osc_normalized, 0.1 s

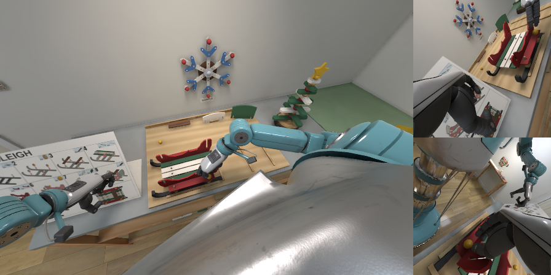R 282 -185 128, 12 -1 -99, 8 100 0, 15, tips 15 31 125, 24 61 126, 6 62 125. L 399 157 166, 0 -1 -100, -70 71 0, 27, tips 16 -18 107, 16 -76 108, 6 -43 74. Base. Head -35 52. Camera 96 -43 652, 51 -35 -79, -57 -82 0

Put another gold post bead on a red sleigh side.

[0.009, 0.001, 0.087, 0.000, 0.000, 0.000, 0.69, 0.000, 0.000, 0.000, 0.000, 0.000, 0.000, 0.000, 0.000, 0.000, 0.000, 0.000, 0.000, 0.000, 0.000, 0.000, 0.44, 0.000, 0.000, 0.000, 0.000, 0.000, 0.000, 0.000, 0.000, 0.000, 0.000, 0.000, 0.000, 0.000, 0.000]
